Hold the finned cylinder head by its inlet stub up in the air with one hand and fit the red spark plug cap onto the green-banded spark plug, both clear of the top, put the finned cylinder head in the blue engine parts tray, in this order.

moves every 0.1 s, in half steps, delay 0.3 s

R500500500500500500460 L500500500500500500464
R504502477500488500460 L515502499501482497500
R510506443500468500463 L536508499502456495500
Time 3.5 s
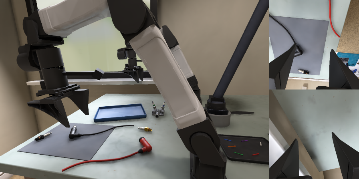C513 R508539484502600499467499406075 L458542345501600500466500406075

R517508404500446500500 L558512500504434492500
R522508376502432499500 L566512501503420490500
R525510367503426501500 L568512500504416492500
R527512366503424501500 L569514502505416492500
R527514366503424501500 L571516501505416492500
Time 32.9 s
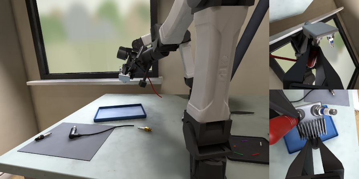C513 R487526425468572439407464506016 L498514421438523575430440461019

R598282401409458519500 L490682467444468521500
R596286402 L495696474435478514500
R595294400421446530500 L499732462410504489500
R592294397428438536500 L502760444387532461500
R591290391429432539500 L505766428375544447500
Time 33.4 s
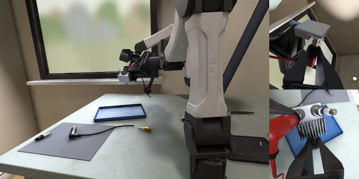C513 R488527425466569436406473521016 L498515420416500555457438434019

R587284386429428544500 L503758411376544442500
R588280381426428543500 L500746393380538443500
R592284380427430538500 L498742381381532444500
R593290377425432534500 L481728377389520448500
R590296381425436528500 L468708380400506456500
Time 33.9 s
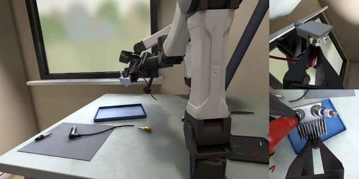C513 R489530426470574440405472513016 L500517422429516569438438451018

R577316392427450523500 L466678404426488474500
R565344405434464516500 L472646431452476490500
R550370417441474514500 L479610455472470500500
R538394430450482510500 L488578474486472503500
R529414446460488507500 L498542490500476504500
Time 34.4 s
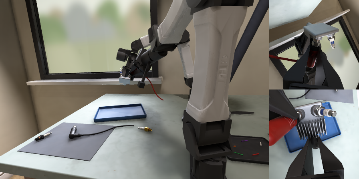C513 R487529425471575441406465503016 L499516421445530578425440471018

R518436463470496505500 L507504502515480507500
R508462482482504504500 L513474512530482506500
R497484499493508505500 L515454518539486507500
R500478500 L513474512527492503500
R504464499491500510500 L510494503513496500500
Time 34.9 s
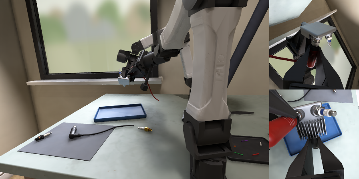C513 R486530425470574440406468509016 L498514420432519571436438455018

R502458493 L505496502506498498500
L503498501504498499500
hold
hold
R498464490
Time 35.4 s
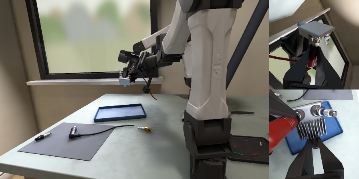C513 R487531427468574441406469512016 L498514421427514567440439448018

hold
hold
R499468485 L501500502502498499521
R501470485488496509500 L506500500
L525500480500498500500
L550498456
